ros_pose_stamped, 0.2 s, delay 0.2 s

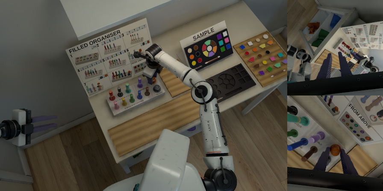R 623 -201 65, 0 0 -100, 68 -73 0, 37. L 478 291 261, 21 -62 -76, 80 -34 50, 23. Base. Camera 67 22 1284, 36 -11 -92, -31 -95 -1
right_pose: {position: {x: 0.6234, y: -0.2007, z: 0.0653}, orientation: {x: -0.931, y: -0.365, z: 0.001, w: 0.001}}
right_gripper: {position: 0.0368}
left_pose: {position: {x: 0.4781, y: 0.2909, z: 0.2613}, orientation: {x: 0.816, y: 0.461, z: -0.065, w: 0.342}}
left_gripper: {position: 0.0226}
base: {forward: 0.0000, left: 0.0000, turn_left: 0.000}

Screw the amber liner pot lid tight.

right_pose: {position: {x: 0.6214, y: -0.2012, z: 0.1008}, orientation: {x: -0.931, y: -0.365, z: 0.001, w: 0.001}}
left_pose: {position: {x: 0.4782, y: 0.2909, z: 0.2610}, orientation: {x: 0.816, y: 0.461, z: -0.065, w: 0.342}}
base: {forward: 0.0000, left: -0.0001, turn_left: 0.000}
